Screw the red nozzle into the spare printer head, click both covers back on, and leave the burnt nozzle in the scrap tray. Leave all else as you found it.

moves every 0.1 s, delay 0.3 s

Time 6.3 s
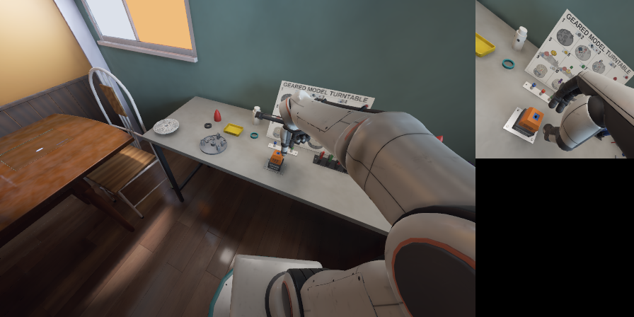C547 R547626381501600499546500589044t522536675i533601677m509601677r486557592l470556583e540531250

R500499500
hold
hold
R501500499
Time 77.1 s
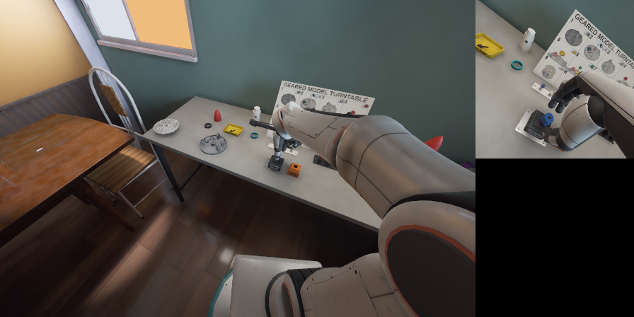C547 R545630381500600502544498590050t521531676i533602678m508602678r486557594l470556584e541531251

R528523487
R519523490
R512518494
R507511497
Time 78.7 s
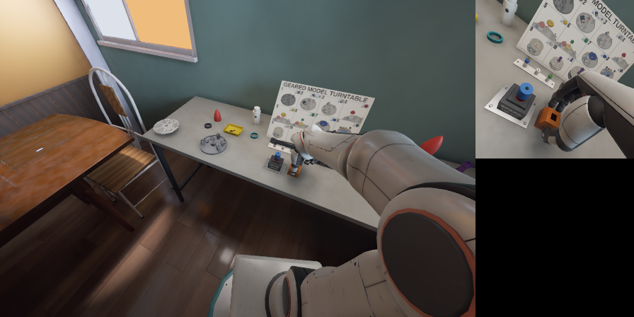C547 R562648373500600500548500588046t522533676i534600678m508601678r486557594l470556584e540531253

Rt500499500i500496500m501500500
Rt500501500i499500500
Rt501512498i499496499m499495498r500500498l501500499
Rt502525494i499491497m499489496r500500496l501500496
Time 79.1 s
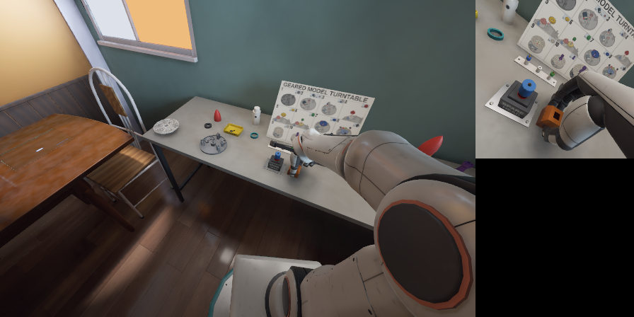C547 R562651373500600500548500588040t522535677i534596678m509596678r486557594l470556584e540531255

R500500500t502531491i499485496m499485495r500500496
Rr500500496l501501496
R501498500t502530491i498485496m499485495r500500496l501501497
R501489499i498485496r500500496l501501497
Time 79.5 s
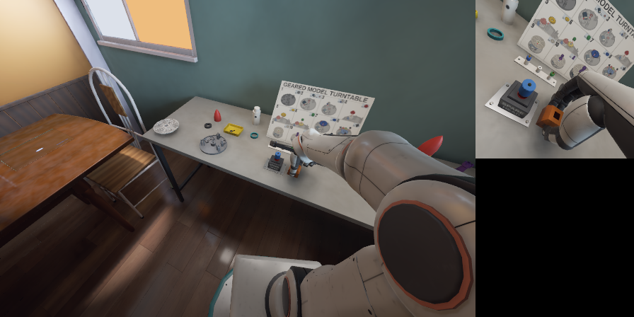C547 R562651373500600500548500588037t522537676i533596678m509596677r486557591l470556582e540531255

R501479499r500501496l500501497
R500467500m500485495r500501496l500501497
R498458501
R491456504r499501496l500501497
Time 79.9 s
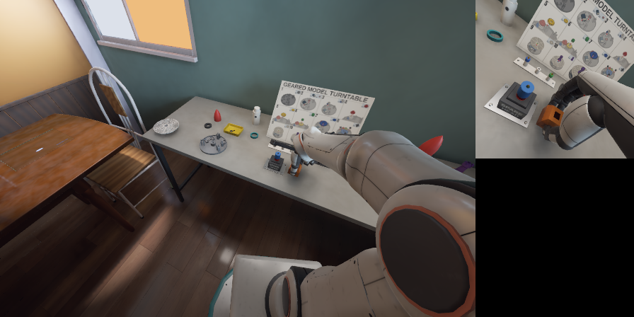C547 R562648373500600500548500588037t522537676i533595678m508596677r486557587l470557577e540531254

R482460509499499500500
R470472516499497500500
R463485519500496500500r500502498l500501499
R466499517500496500500
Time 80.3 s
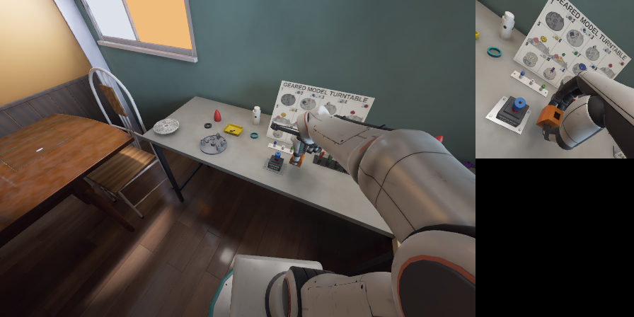C547 R558628375500600500548500588037t522537676i534595678m509596678r486558581l469559573e539532246

R472508514
R484518509r499502499
R494525503500499501500
R499524499
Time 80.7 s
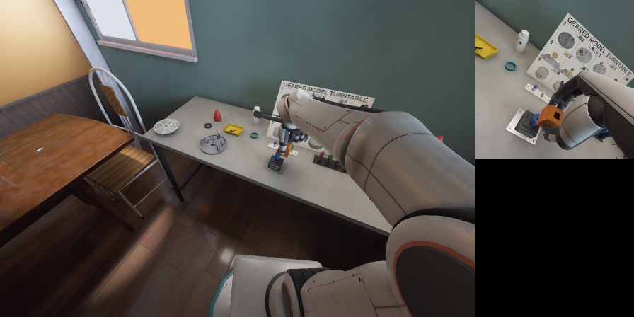C547 R544626382501600500544500590037t522537676i534595678m509596678r486560580l469560572e541531252

R500519499
R501509499
R501503499
R501499499501500500500
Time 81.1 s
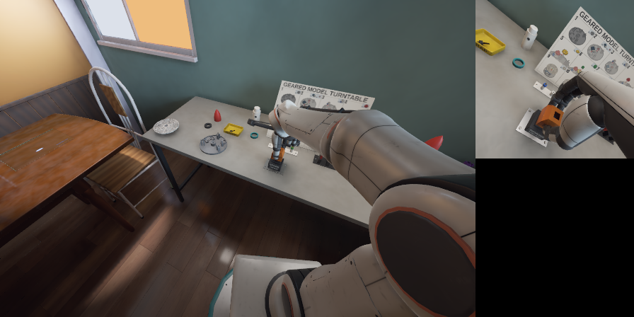C547 R542635383500600499543500590037t522537676i534595678m509596678r485561579l469560572e540531256

hold
hold
R500501500t502534489i498483495m499483494
R500502500500501499500t503537488i498481495m499482493
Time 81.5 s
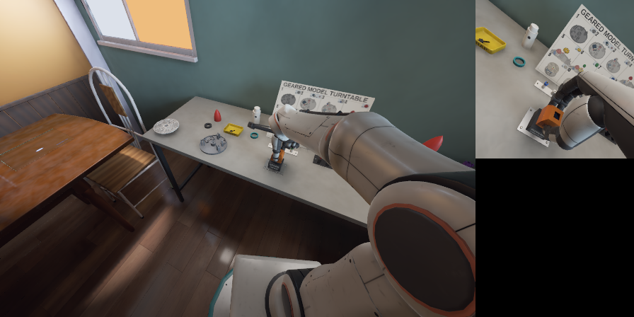C547 R542637383500600500543500590037t522537676i534595678m509596678r485561579l469560572e540531256

R500504500t503538487m499481493
R500505499
R501506499
R501506499
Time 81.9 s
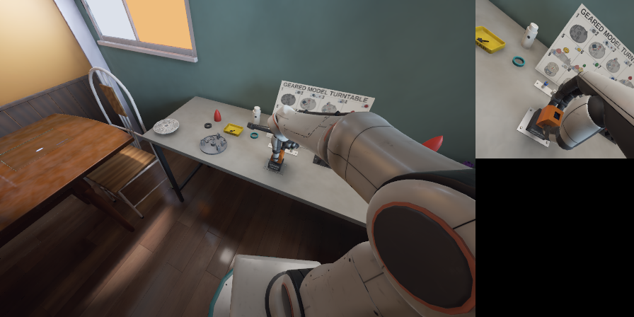C547 R542638383501600500544499590036t521537676i534595678m509595678r485561579l469560572e540531257

R500507500
R500509500
R501511499
R501513499
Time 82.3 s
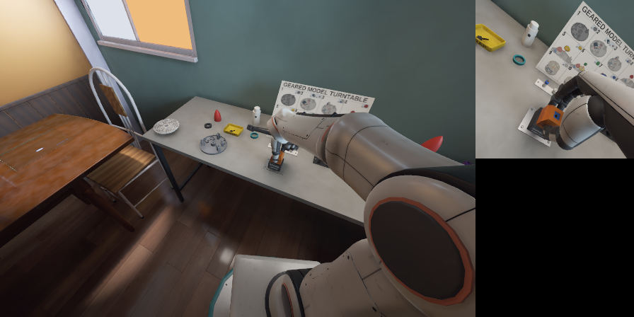C547 R542640384501600501544499590036t521537676i534595678m509595677r485561579l469560572e540531258

R501514500
R501516500
hold
R501516499
hold
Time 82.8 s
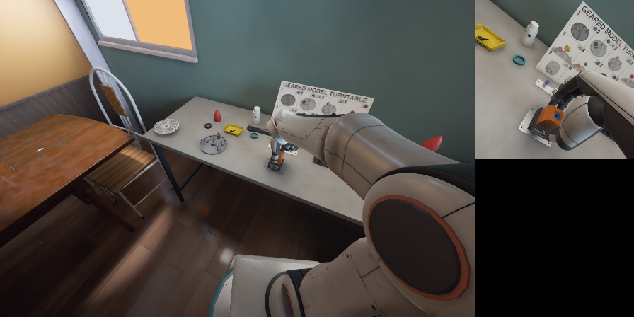C547 R542640384501600501544499590036t521537676i534594678m509594677r485561579l469560572e540531259

hold
R501509499
R501502499t503530491i498487496m499487495
R500501499t501510498i499495499m500495499
R500500499t500499500i500501500m500500499
Rt500499500m500501500
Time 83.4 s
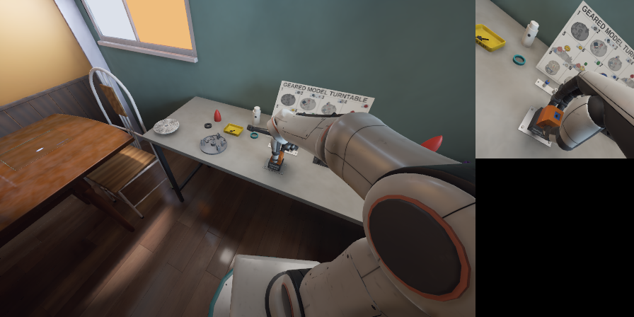C547 R542640384501600500544499590036t521537676i534594678m509595677r485561579l469560572e540531259

Rt500498500i500501500m500501500
Rt500498500i500502500m500501500
Rt500495500i500506500m500505500r500499502l500499502
R501500500t500490500i500513500m500512500r500500505l500500504
Rt500492500i500510500r500498505l500498505
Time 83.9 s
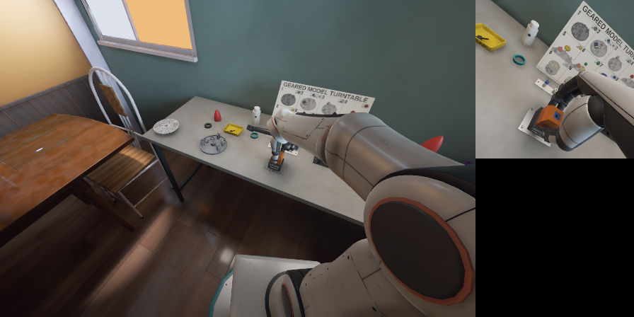C547 R542640383501600500544499590041t521534676i534597678m509597678r485561579l469560572e540531258

Rm500506500r500497509l501497508
R501500500
Rr500501505l501499503
Rr500500503l501500502
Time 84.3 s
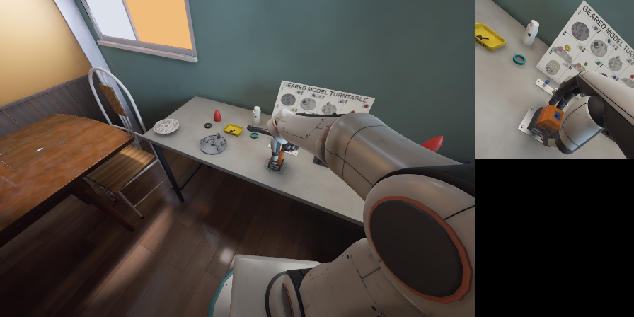C547 R542640383501600500544499590060t521526676i534608678m509607678r485560584l468559576e540531258

Rr500500503l501500502
hold
R500493500t500494500i500506500m500506500r500499502l501499501
R500482500t500489500i500511500m500511500l501499501
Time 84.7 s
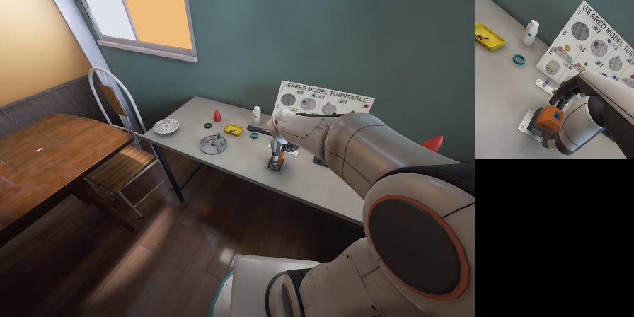C547 R542640383501600500544499590062t521525676i534608678m509609678r486558592l469556582e540531258

R499469497t500487500i500513500m500513500
R497460492i500508500
R494456485
R490460478
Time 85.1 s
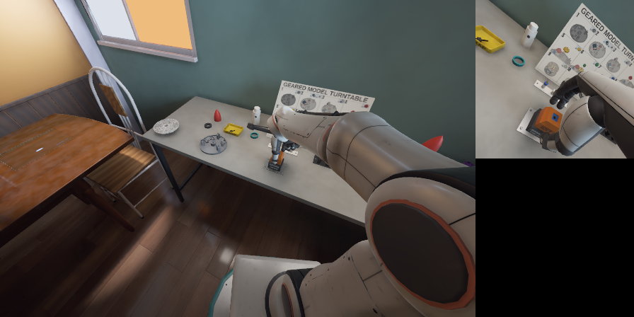C547 R542635383501600500544499590078t521517676i534616678m509616678r486557594l470555584e540531255

R489468477
R491478482
R495488489
R499496495
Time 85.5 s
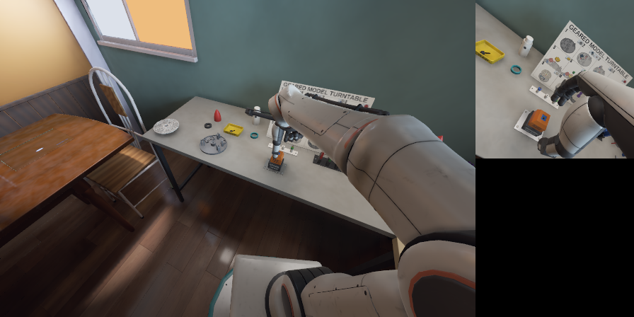C547 R539617376501600501544498590090t521511676i534622678m509622678r486557594l470555585e542532242

hold
R501500500
hold
hold
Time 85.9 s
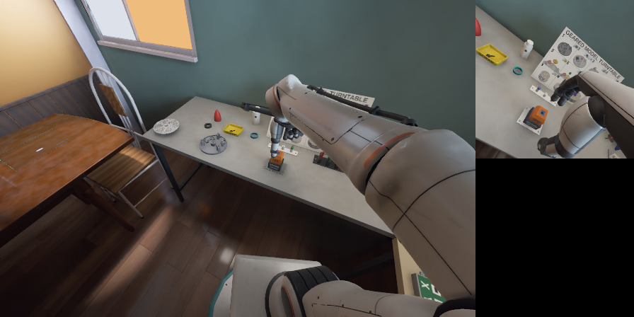C547 R537613372501600501543499590090t521511676i534622678m509622678r486557594l470555585e543533239

R500500499
hold
hold
R500500499
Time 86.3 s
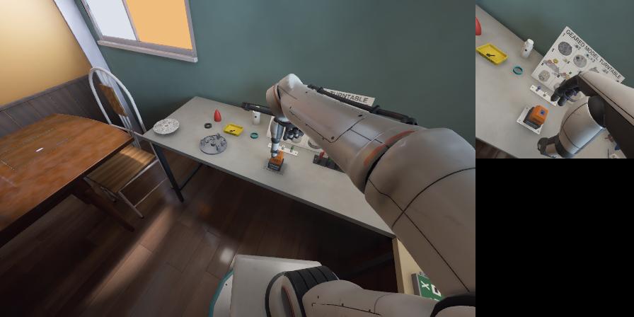C547 R537613372501600500543499590090t521511676i534622678m509622678r486557594l470555585e543533239

hold
hold
hold
hold
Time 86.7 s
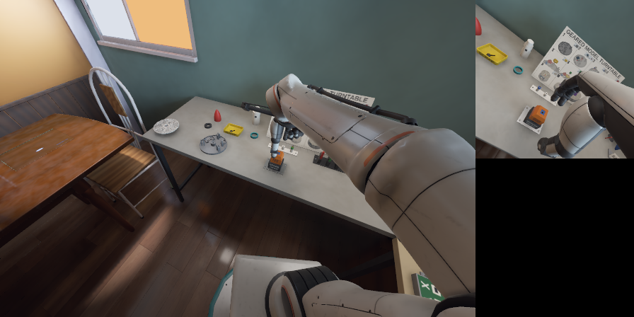C547 R537613372501600500543499590090t521511676i534622678m509622678r486557594l470555585e543533239

hold
hold
hold
hold
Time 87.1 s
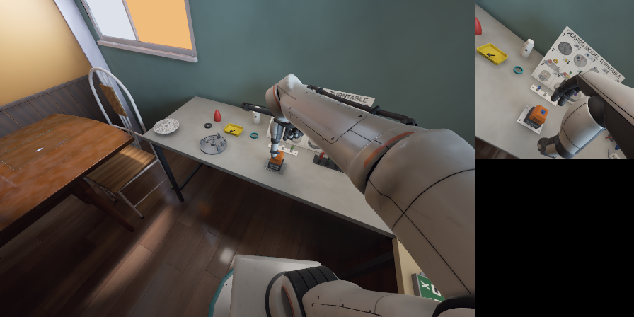C547 R537613372501600500543499590090t521511676i534622678m509622678r486557594l470555585e543533239

done
